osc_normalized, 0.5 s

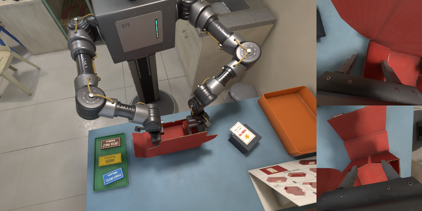R 523 -76 842, 1 0 -100, -99 14 -1, 69. L 567 153 842, 41 -5 -91, -12 -99 0, 73. Base. Camera 810 -105 1717, -48 10 -87, 31 95 -6

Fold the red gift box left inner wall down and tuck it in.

[0.000, 0.000, 0.000, 0.000, 0.000, 0.000, -0.27, -0.005, -0.031, -0.257, -0.003, 0.000, 0.002, 0.20, 0.000, 0.000, 0.000]
